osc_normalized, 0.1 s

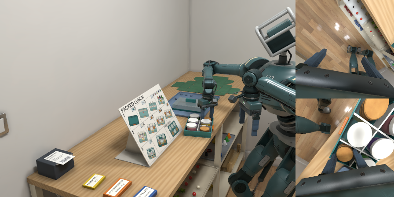R 353 -179 46, 1 -1 -100, 93 36 1, 51. L 336 327 220, 0 0 -100, 0 -100 0, 110. Base. Camera 841 1389 751, -8 -94 -34, -99 10 -3

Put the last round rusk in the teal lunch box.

[-0.001, 0.000, -0.002, 0.000, 0.000, 0.000, 0.11, 0.000, 0.000, 0.000, 0.000, 0.000, 0.000, -1.00, 0.000, 0.000, 0.000]
